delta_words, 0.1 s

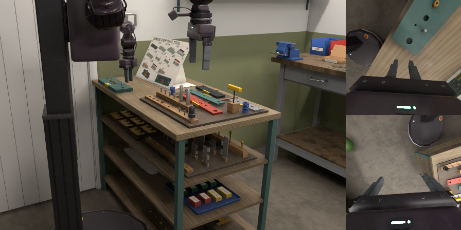R 85 204 1107, 0 100 0, -28 0 96, 110. L -241 461 1933, 0 100 0, 48 0 87, 29. Base. Camera 1361, 0 33 95, 100 -1 0

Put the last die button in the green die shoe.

R right 0 L right 38 down 3 near 52 cw 19 B500500500
